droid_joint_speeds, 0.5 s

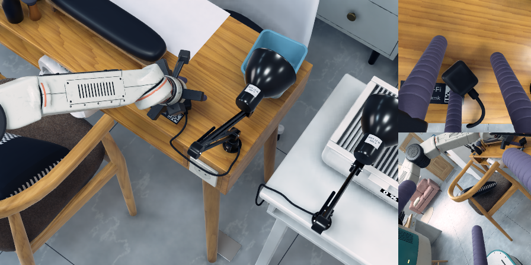R joints 145 120 49 131 127 64 -78, 444 -269 1076, 38 92 -7, 92 -38 2, 116. L joints 105 17 40 61 98 35 -125, 888 177 796, 56 -7 -83, 28 -92 27, 62. Torso joints 640. Camera 213 -255 2139, 40 23 -89, 58 -81 5

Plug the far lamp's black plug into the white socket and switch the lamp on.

[0.00, 0.00, 0.00, 0.00, 0.00, 0.00, 0.00, 0.00, 0.24, 0.09, -0.19, 0.40, -0.39, -0.40, 0.49, 0.55, 0.000]
